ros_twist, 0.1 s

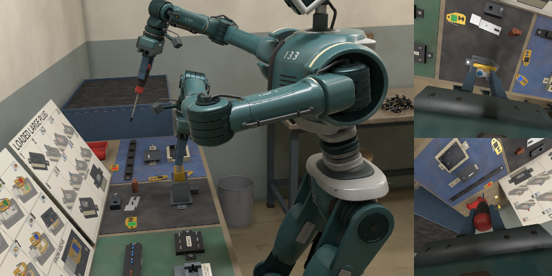R 492 -307 308, 33 -6 -94, 32 95 5, 29. L 409 -12 126, 24 0 -97, -1 -100 0, 29. Base. Camera 451 1126 554, -10 -94 -31, -99 12 -4

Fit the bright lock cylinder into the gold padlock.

right_twist: {linear: {x: 0.000, y: 0.000, z: 0.000}, angular: {x: 0.00, y: 0.00, z: 0.00}}
right_gripper: {position: 0.000}
left_twist: {linear: {x: 0.002, y: 0.000, z: -0.022}, angular: {x: 0.00, y: 0.00, z: 0.00}}
left_gripper: {position: 0.000}
cmd_vel: {linear: {x: 0.000, y: 0.000}, angular: {z: 0.00}}
